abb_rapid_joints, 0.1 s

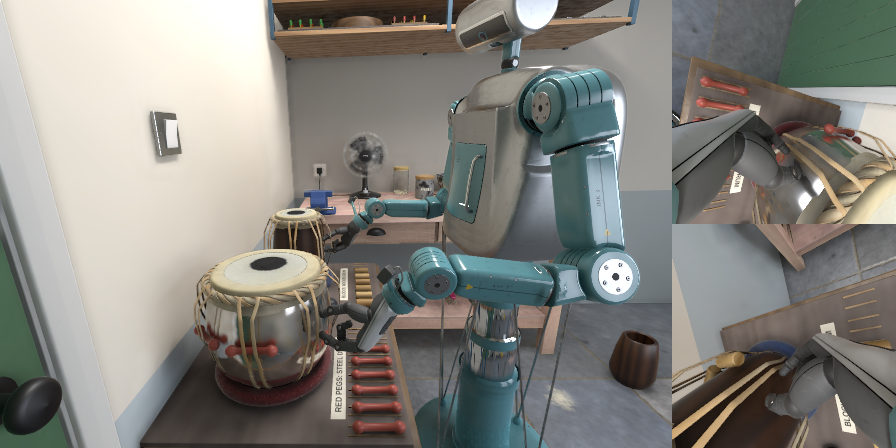R joints -1 13 -4 99 14 -48 152, 505 -260 137, 91 39 -16, -1 -37 -93, 20, tips 15 23 124, 15 72 125, 6 43 74. L joints -7 18 7 107 30 -52 140, 482 315 177, 89 -43 -13, -3 -34 94, 12, tips 15 -29 125, 15 -67 126, 7 -43 75. Torso joints 426. Base. Camera 449 854 526, 1 -96 -27, -100 -1 -3
T_ROB_R: MoveAbsJ [-1.3,13.4,-4.2,99.3,14.2,-47.7,151.6], vmax, fine, tool0;
T_ROB_R: g_MoveTo 19.5;
T_ROB_R: Set_thumb [15.4,23.1,124.1];
T_ROB_R: Set_index [15.4,71.9,125.4];
T_ROB_R: Set_middle [6.4,43.4,73.9];
T_ROB_L: MoveAbsJ [-6.7,18.3,6.7,107.2,30.4,-51.8,140.1], vmax, fine, tool0;
T_ROB_L: g_MoveTo 11.5;
T_ROB_L: Set_thumb [14.8,-28.5,124.6];
T_ROB_L: Set_index [15.2,-66.8,125.9];
T_ROB_L: Set_middle [6.5,-43.3,74.6];
Set_torso [425.9];
Set_base [0.0,0.0,0.0];

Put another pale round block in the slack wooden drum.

T_ROB_R: MoveAbsJ [-5.9,13.7,-3.4,104.0,13.7,-48.2,151.3], vmax, fine, tool0;
T_ROB_R: g_MoveTo 19.2;
T_ROB_R: Set_thumb [15.6,22.7,124.2];
T_ROB_R: Set_index [15.4,70.9,125.4];
T_ROB_R: Set_middle [6.2,43.4,73.3];
T_ROB_L: MoveAbsJ [-11.0,18.3,7.7,111.7,29.5,-52.8,140.2], vmax, fine, tool0;
T_ROB_L: g_MoveTo 10.9;
T_ROB_L: Set_thumb [14.6,-28.7,124.6];
T_ROB_L: Set_index [15.2,-65.6,125.8];
T_ROB_L: Set_middle [6.4,-43.5,73.8];
